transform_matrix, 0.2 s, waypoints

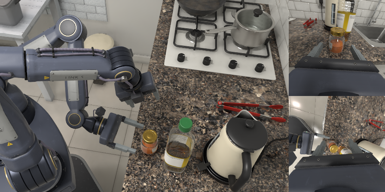R 445 -207 201, 34 0 -94, 84 -44 31, 76. L 390 -241 49, 63 -76 -17, -77 -64 0, 92. Camera 157 -594 869, 36 48 -80, 81 -58 2
right matrix: 0.409 0.845 0.345 0.445 0.900 -0.435 -0.003 -0.207 0.147 0.312 -0.939 0.201; gripper: 0.076
left matrix: 0.113 -0.772 0.626 0.390 -0.132 -0.636 -0.760 -0.241 0.985 0.004 -0.174 0.049; gripper: 0.092

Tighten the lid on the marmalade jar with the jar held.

right matrix: 0.410 0.845 0.345 0.445 0.900 -0.435 -0.004 -0.207 0.146 0.312 -0.939 0.201
left matrix: 0.113 -0.770 0.628 0.367 -0.133 -0.638 -0.758 -0.213 0.985 0.002 -0.174 0.061
